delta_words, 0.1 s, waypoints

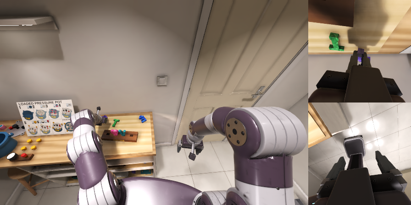R 192 632 272, 0 100 0, 99 0 -12, 94. L -442 797 610, -6 83 56, -99 -12 7, 16. Base. Camera 1688, 0 69 73, 100 0 0

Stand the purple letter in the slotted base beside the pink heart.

R right 0 tipaway 0 L right 4 up 24 near 19 tipnear 6 cw 16 tipleft 16 close 16 B500499500
